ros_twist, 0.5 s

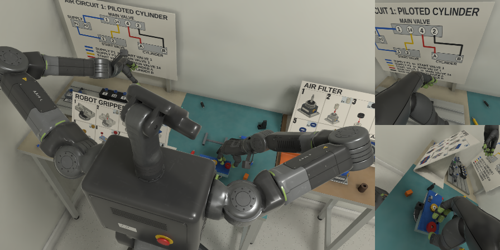R 345 -150 96, 0 0 -100, 20 98 0, 29, tips 15 25 124, 24 68 125, 6 69 126, -10 40 66, -21 39 59. L 532 303 271, 29 -51 -81, -86 -50 0, 96, tips 15 12 123, 21 -106 124, 4 -106 125, -13 -107 122, -28 -104 102. Base. Camera -355 -198 1159, 61 19 -77, 30 -95 0

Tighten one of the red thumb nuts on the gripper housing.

right_twist: {linear: {x: -0.001, y: -0.002, z: -0.001}, angular: {x: 0.00, y: 0.00, z: 1.13}}
right_gripper: {position: 0.029}
right_thumb: {thumb_x: 0.000, thumb_y: 0.000, thumb_z: 0.000}
right_index: {index_x: 0.000, index_y: 0.000, index_z: 0.000}
right_middle: {middle_x: 0.000, middle_y: 0.000, middle_z: 0.000}
right_ring: {ring_x: 0.000, ring_y: 0.000, ring_z: 0.000}
right_little: {little_x: 0.000, little_y: 0.000, little_z: 0.000}
left_twist: {linear: {x: 0.000, y: -0.001, z: 0.001}, angular: {x: 0.00, y: 0.00, z: 0.00}}
left_gripper: {position: 0.096}
left_thumb: {thumb_x: 0.000, thumb_y: 0.000, thumb_z: 0.000}
left_index: {index_x: 0.000, index_y: 0.000, index_z: 0.000}
left_middle: {middle_x: 0.000, middle_y: 0.000, middle_z: 0.000}
left_ring: {ring_x: 0.000, ring_y: 0.000, ring_z: 0.000}
left_little: {little_x: 0.000, little_y: 0.000, little_z: 0.000}
cmd_vel: {linear: {x: 0.000, y: 0.000}, angular: {z: 0.000}}
